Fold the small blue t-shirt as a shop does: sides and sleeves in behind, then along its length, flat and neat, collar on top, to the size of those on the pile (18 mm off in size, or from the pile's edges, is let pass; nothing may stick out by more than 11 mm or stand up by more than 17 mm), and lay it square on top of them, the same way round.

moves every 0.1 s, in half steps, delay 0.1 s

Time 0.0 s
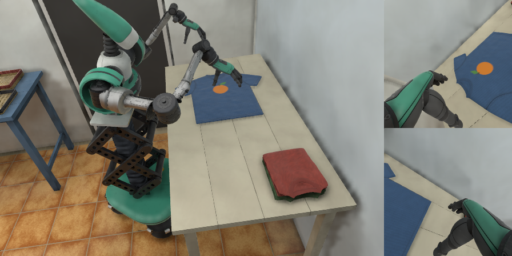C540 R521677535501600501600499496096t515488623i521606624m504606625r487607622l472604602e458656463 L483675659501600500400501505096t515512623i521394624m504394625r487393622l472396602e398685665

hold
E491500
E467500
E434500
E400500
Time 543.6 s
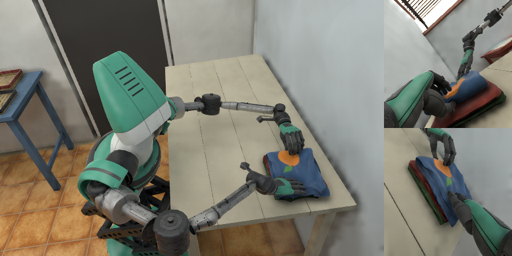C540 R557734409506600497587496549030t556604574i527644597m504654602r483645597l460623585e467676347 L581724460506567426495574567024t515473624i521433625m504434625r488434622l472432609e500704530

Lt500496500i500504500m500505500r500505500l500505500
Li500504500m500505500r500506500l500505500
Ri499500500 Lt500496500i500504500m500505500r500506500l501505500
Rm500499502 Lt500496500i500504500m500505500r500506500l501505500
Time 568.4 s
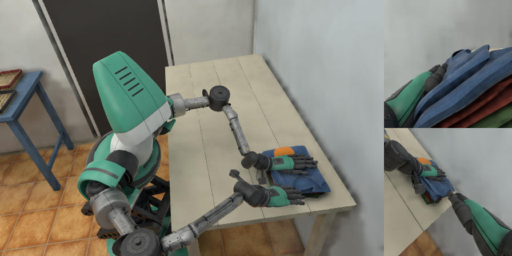C540 R547717388510599499588491546030t556604574i526643597m504654602r483645597l460623585e450671331 L582742440551586501414551497029t554395574i527356596m504346602r482355598l460377585e510687516

L499464503
L501452502t501501500
L499448503t502501500e498474508
L500450507500504500500
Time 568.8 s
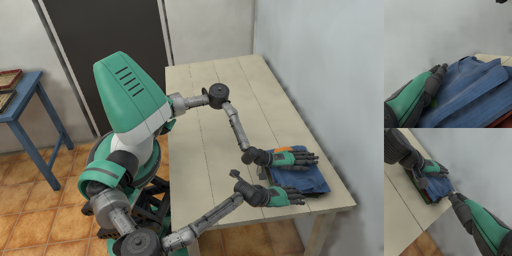C540 R547717388510599499588491546030t556604574i526643597m504654602r483645597l460623585e450671331 L582735441551586501414551497029t554396574i527356596m504346602r482355598l460377585e509685518

L499458514500506500500
L499466526501508502500
L500470535501510502500
L501472544501512502500
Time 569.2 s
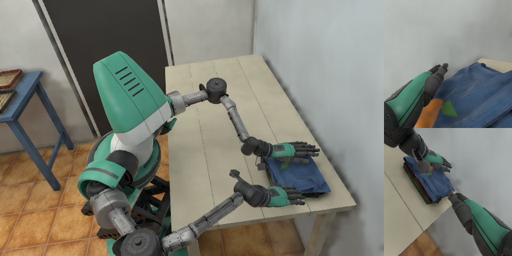C540 R547717388510599499588491546030t556604574i526643597m504654602r483645597l460623585e450671331 L582727445551586499414551502030t555396574i527356596m504346602r482355598l460377585e507680523

L501476548498512501500
L502482550498510501500
L501490548499510503500e470492547
L501494544501512502500e469492542
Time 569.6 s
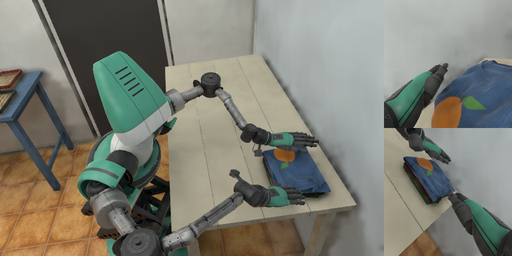C540 R547717388510599499588491546030t556604574i526643597m504654602r483645597l460623585e450671331 L582722454550587495414550509030t555396574i527356596m504346602r482355598l460377585e502679534

L502494541501514502500
L502496541501514502500
L502498541499514503500
L503498540498514501500
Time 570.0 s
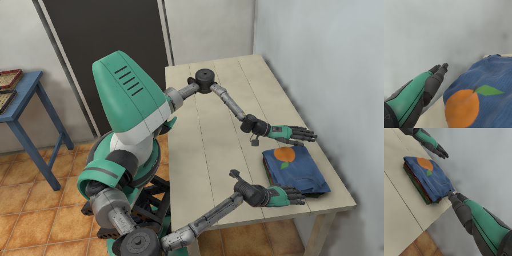C540 R547717388510599499588491546030t556604574i526643597m504654602r483645597l460623585e450671331 L583721463548587491415549517030t555396574i527356596m504346602r482355598l460377585e495678543

L503498540498514501500
L504496542501514502500
L504496542501514502500
L503498540501514502500
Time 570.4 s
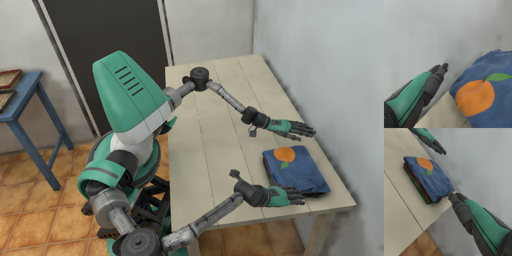C540 R547717388510599499588491546030t556604574i526643597m504654602r483645597l460623585e450671331 L584721471546588486416548526030t555396574i527356596m504346602r482355598l460377585e489679550

L503500540499512503500
L503498536499512503500
L503498528500510500500
L503500520500508500500
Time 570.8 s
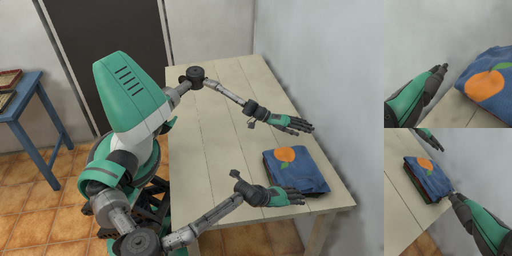C540 R547717388510599499588491546030t556604574i526643597m504654602r483645597l460623585e450671331 L584721479543588482419547534030t555396574i527356596m504346602r482355598l460377585e483679554

L501500513
L500498507
hold
hold
